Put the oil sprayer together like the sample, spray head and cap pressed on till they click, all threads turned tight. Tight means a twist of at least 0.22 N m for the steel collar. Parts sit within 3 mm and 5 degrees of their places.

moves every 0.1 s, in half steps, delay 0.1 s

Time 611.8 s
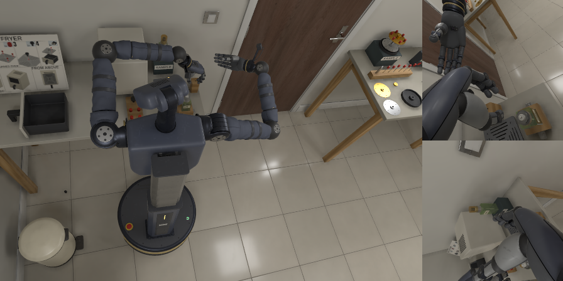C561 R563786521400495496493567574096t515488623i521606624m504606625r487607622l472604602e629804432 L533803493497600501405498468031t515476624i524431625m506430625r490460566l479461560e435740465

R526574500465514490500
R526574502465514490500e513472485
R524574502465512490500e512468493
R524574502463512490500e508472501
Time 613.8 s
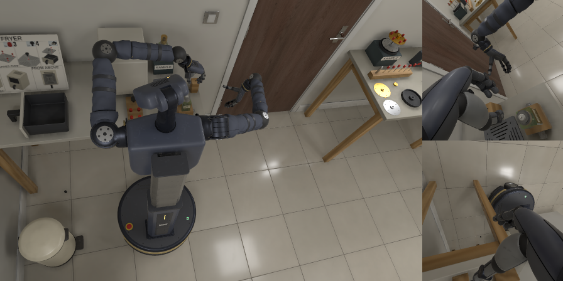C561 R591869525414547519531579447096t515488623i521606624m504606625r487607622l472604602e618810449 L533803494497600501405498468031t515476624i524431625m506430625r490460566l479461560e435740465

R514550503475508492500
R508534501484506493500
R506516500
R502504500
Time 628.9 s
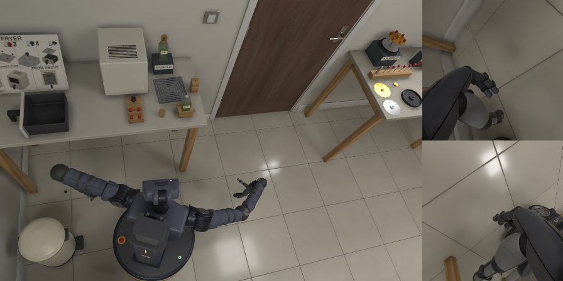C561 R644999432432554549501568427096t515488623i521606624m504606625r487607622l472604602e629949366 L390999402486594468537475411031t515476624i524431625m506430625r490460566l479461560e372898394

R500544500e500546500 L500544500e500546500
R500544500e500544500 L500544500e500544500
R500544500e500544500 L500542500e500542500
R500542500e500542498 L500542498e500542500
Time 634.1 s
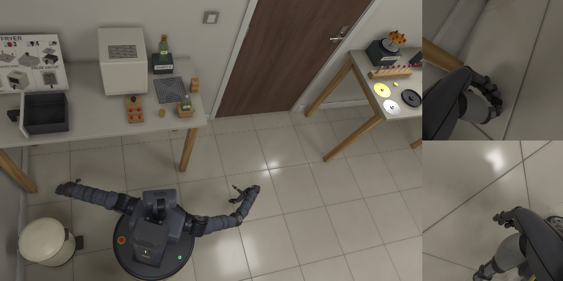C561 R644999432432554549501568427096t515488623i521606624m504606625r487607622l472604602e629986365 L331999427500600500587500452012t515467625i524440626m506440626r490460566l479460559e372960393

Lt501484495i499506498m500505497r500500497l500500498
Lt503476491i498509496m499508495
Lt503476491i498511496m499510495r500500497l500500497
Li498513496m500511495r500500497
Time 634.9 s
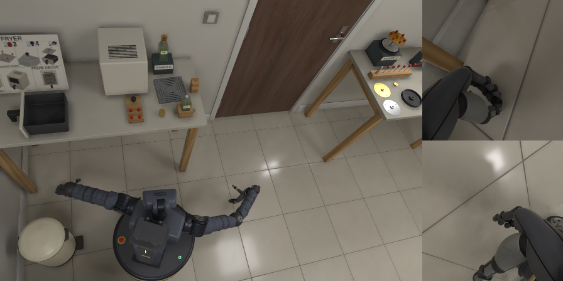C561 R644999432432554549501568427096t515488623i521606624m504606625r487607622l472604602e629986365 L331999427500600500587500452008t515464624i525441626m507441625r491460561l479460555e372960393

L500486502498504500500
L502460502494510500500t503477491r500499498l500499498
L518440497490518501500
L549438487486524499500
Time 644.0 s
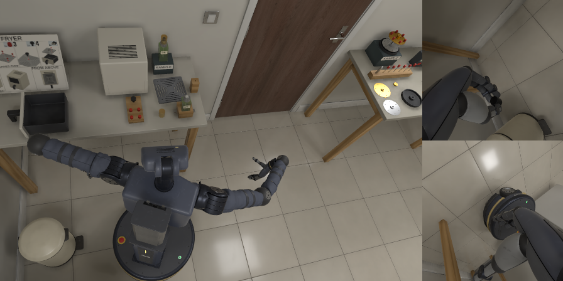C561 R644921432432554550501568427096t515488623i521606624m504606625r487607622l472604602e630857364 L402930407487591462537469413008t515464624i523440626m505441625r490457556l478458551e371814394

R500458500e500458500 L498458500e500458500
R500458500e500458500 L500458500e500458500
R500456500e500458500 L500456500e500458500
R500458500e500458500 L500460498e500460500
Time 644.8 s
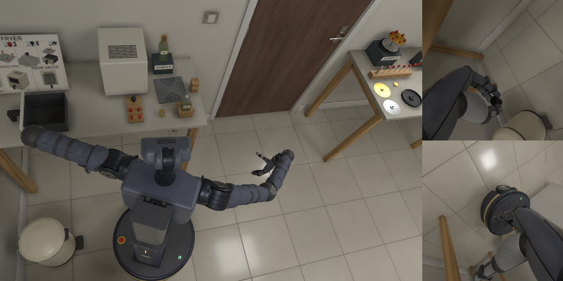C561 R644904432432554549501568427096t515488623i521606624m504606625r487607622l472604602e630839364 L402913407487591462537469413008t515464624i523440626m505441625r490457556l478458551e371796393

R500462500e500462500 L500460500e500462500
R500460500e500462500 L500460500e500462500
R500460500e500460500 L500460500e500462500
R500460500e500460500 L500462500e500462500
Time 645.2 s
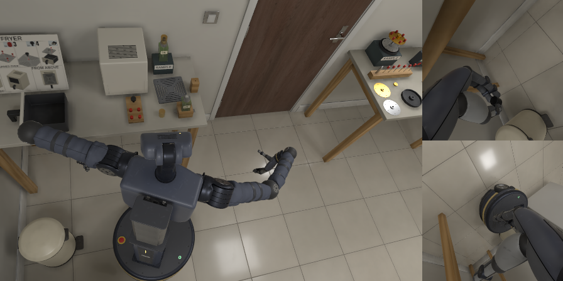C561 R644894432432554549501568427096t515488623i521606624m504606625r487607622l472604602e630830364 L402904407487591462537469413008t515464624i523440626m505441625r490457556l478458551e371787393

R500460500e500460500 L498460500e500460500
R500462498e498460500 L500462500e500462500
R500462500e498458502 L500460500e500462500
R500464500e498460502 L500464498e500464500
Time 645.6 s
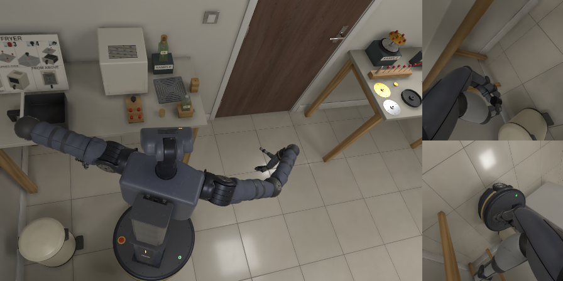C561 R644886432432554549501568427096t515488623i521606624m504606625r487607622l472604602e630822364 L402895407487591462537469413008t515464624i523440626m505441625r490457556l478458551e371779393

R500468500e496462504 L500470500e500470500
R500476500e498472502 L500476500e500478500
R500484500e500482500 L500484500e500484500
R500492500e500492500 L500492500
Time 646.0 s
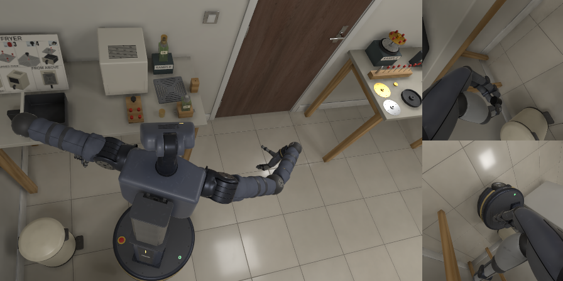C561 R644880432432554549501568427096t515488623i521606624m504606625r487607622l472604602e629814365 L402889407487591462537469413008t515464624i523440626m505441625r490457556l478458551e371772393

Lt502478491i498514495
L500498500
hold
hold
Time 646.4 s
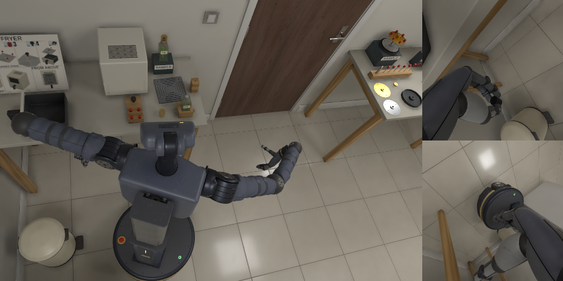C561 R644879432432554549501568427096t515488623i521606624m504606625r487607622l472604602e629813365 L402889407487591462537469413008t515464624i524441626m505441625r490457556l478458551e371771393

R496496500 L504500500500502500500
R478490507504494506500 L526504502504508498500
R459480517511488511500 L553510507508516494500
R438470528517484515500 L579518511509522489500
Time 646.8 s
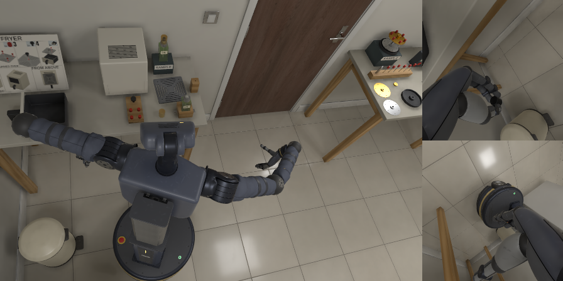C561 R642878432430553549501569428096t515488623i521606624m504606625r487607622l472604602e629813364 L404889407486592463535469411008t514464624i524441626m505441625r490457556l478458551e371773393

R424464533521480519500 L595522514511528487500
R416462533521478521500 L605524515513530485500
R414460535521476521500 L607524513513532483500
R414460535523476521500 L607522515513532483500
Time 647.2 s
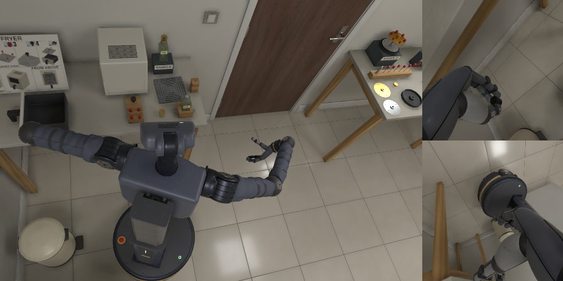C561 R624870440417534543501580440096t515488623i521606624m504606625r487607622l472604602e628816363 L426895411489596474511475404008t514464624i524441626m505441625r490457556l478458551e372787393

R414460537523476523500 L605520515513532485500
R414460537521478523500 L601514518515532485500
R412460538521478521500 L599506520515532483500
R412462538523476521500 L596496524515532483500
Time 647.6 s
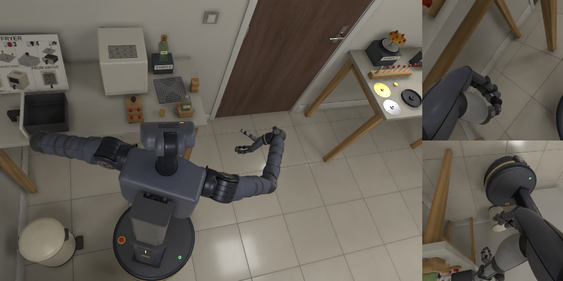C561 R605860447406514532497589454096t515488623i521606624m504606625r487607622l472604602e624820367 L449899415495599486485486402008t514464624i524441626m505441625r490457556l478458551e377804392

R412460538523476523500 L590488526513532485500
R412460538521478521500 L586478531509534487500e526530524
R412460538521478521500 L586468533507536492500e526524536
R412462540523478521500 L582456537504536496500
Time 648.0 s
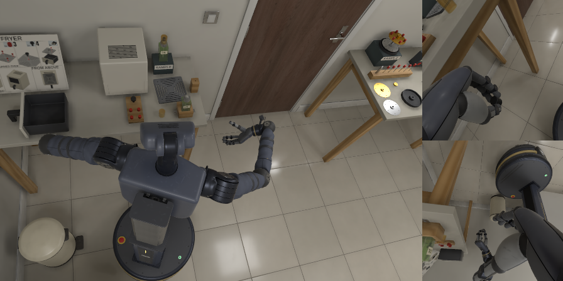C561 R585851455401495516490594468096t515488623i521606624m504606625r487607622l472604602e618823376 L469895421503600495460496409008t514464624i524441626m505441625r490457556l478458551e382814394

R412460540523478521500 L579448541500538500500
R416462535521478521500 L573438546498538502500
R422466533519480519500 L569428546498538502500
R439474526515484513500e469490542 L563420546498536502500
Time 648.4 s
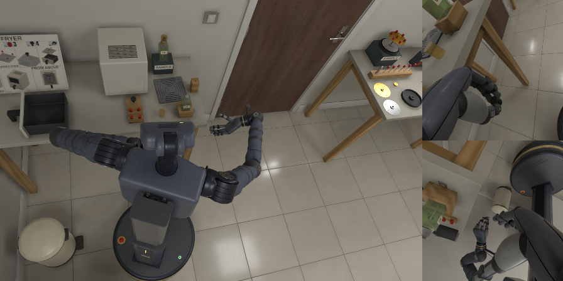C561 R569843461402480499480596480096t515488623i521606624m504606625r487607622l472604602e608825387 L484885429501600495439497421008t514464624i524441626m505441625r490457556l478458551e389817406

R459480517509490509500 L557416547498536502500
R481490509504496506500 L553412547498536502500
R494496502502498502500 L553412547498534502500
L553414547498534502500
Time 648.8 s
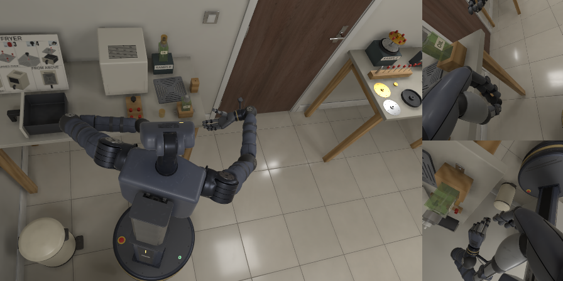C561 R559839465405472489474596486096t515488623i521606624m504606625r487607622l472604602e603824394 L498865441497600494418494443008t514464624i524441626m505441625r490457556l478458551e397812421

L553414547498534504500e554460569
L553414549500536502500e556456565
L551416551498536502500t504478492i497514494
L550420559498534502500
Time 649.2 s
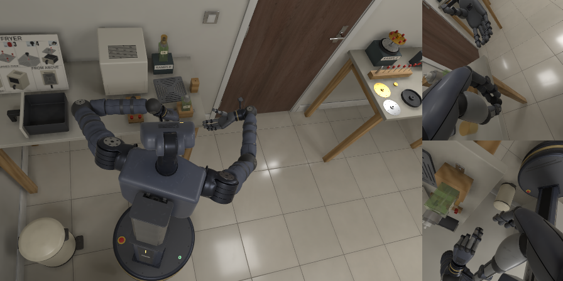C561 R559839465404473489474596485096t515488623i521606624m504606625r487607622l472604602e603823394 L509847451494600495406492466008t514464624i524441626m505441625r490457556l478458551e409804435

L548424567500534502500
L543432575502532496500
L537442584503528492500
L532452592503526490500
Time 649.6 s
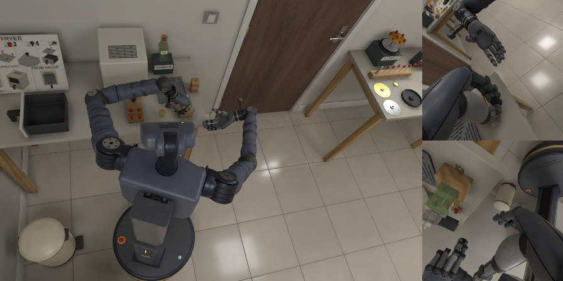C561 R559839465404473489474596485096t515488623i521606624m504606625r487607622l472604602e603823394 L519831467493600496401493490008t514465625i524441625m505441625r490457556l478458551e422796445

L528460596503526490500
L524470595505526490500
L521480587505524492500
L514504557506518494500
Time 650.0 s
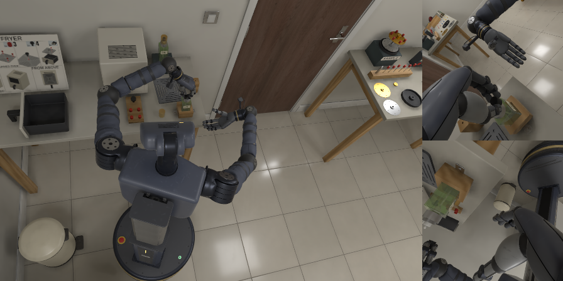C561 R559839465404473489474596485096t515488623i521606624m504606625r487607622l472604602e603823394 L525823487500600499400500510008t514465625i524441625m505441625r490457556l478458551e435793450

L506526526504512494500
R498500498 L499524508502506496500
L498508502502502500500
hold
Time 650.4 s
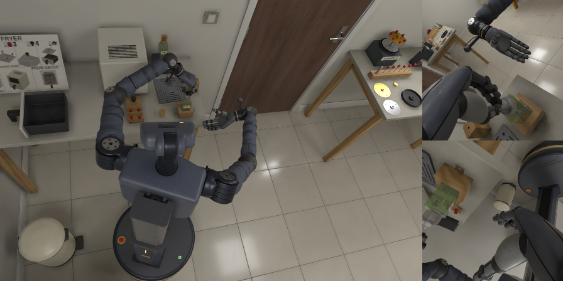C561 R559839465404473489474596485096t515488623i521606624m504606625r487607622l472604602e603824394 L527826493504600501402504517008t514465625i524441625m505441625r490457556l478458551e442794451

hold
L502504500
L500508500
L500510498
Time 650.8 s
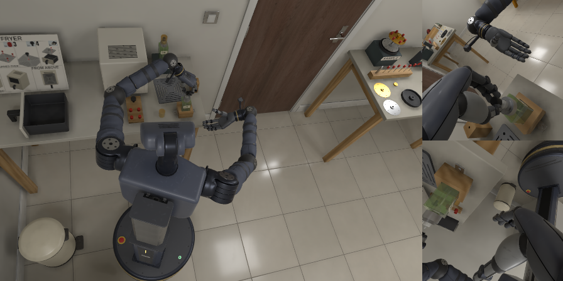C561 R559839465404473489474596485096t515488623i521606624m504606625r487607622l472604602e603824394 L527827493503600501402503517008t514465625i524441625m505441625r490457556l478458551e442794451

L500510498
L500508500
L500508500
hold
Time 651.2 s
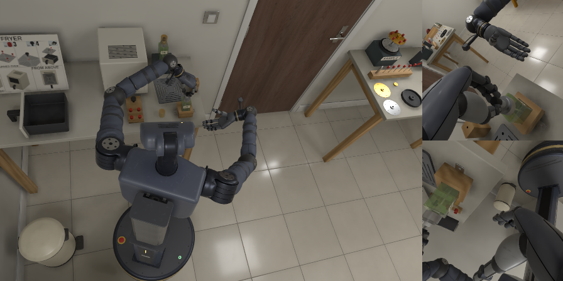C561 R559839465404473489474596485096t515488623i521606624m504606625r487607622l472604602e603824394 L527828493503600501402503517008t514465625i524441625m505442625r490457556l478458551e442794451

hold
hold
Lt506468485i496518492m500514493
L500506500t506465483i496520491m500515492
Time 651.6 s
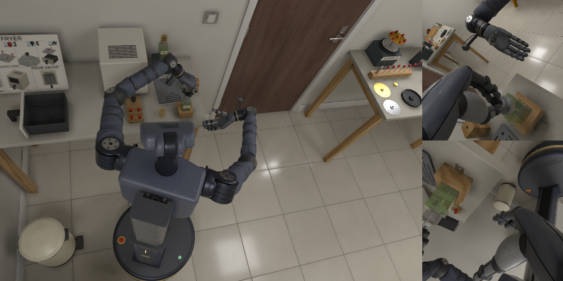C561 R559839465404473489474596485096t515488623i521606624m504606625r487607622l472604602e603824394 L527829492503600502402503517008t514465625i524441625m505442625r490457556l478458551e442795451

L500510500
L500512500t505465482
L500514500
L500516500
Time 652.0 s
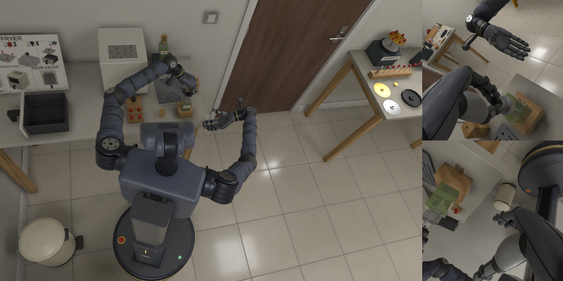C561 R559839465404473489474596486096t515488623i521606624m504606625r487607622l472604602e603824394 L527829492504600502402503517008t515465624i522441625m506442625r490457556l478458551e442795451

L500516500t505465483
hold
hold
L500522500t506462480i497522490m499516492
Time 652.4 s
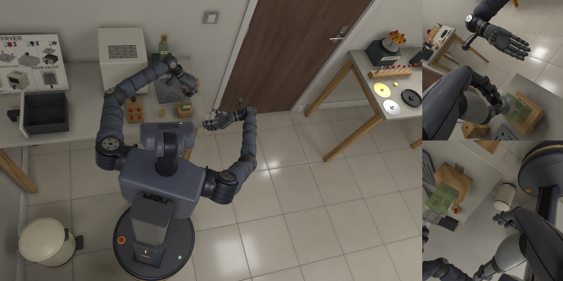C561 R559839465404473489474596486096t515488623i521606624m504606625r487607622l472604602e603824394 L527829492504600502402503517008t515465624i522441625m506442625r490457556l478458551e442795451

L500528500t506460478i497523489m499517491
L500532500t506460478
L502532500m498519490e500506498
Lt507460478i494518492
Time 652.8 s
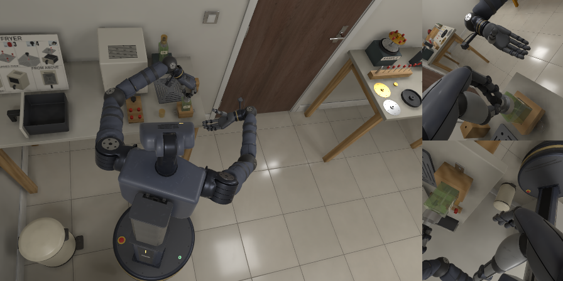C561 R559838465404473489474596486096t515488623i521606624m504606625r487607622l472604602e603824394 L527831493504600502402504517006t514464624i526443625m508441625r490457556l478458551e442796450

L500530498
hold
hold
L498516498t506462480i491514494m496518491
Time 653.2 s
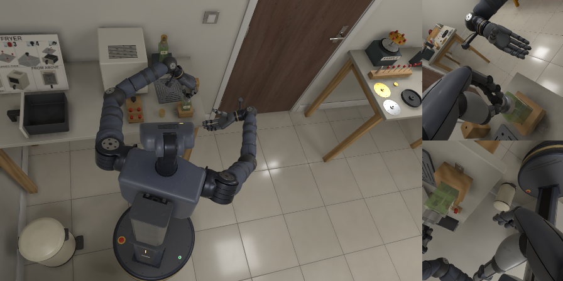C561 R559838464404473489474596486096t515488623i521606624m504606625r487607622l472604602e603823394 L527831493505600503402504517006t515464624i529445624m509441625r490457556l478458551e442795450

L498504498496506504500t504468485i492511496m496515493
L500502500498526502500t503472488i493511496m496513494
L500502500498546500500t503475490i495511495m497512494
L500502500498554502500t504478492i496511496m499511495
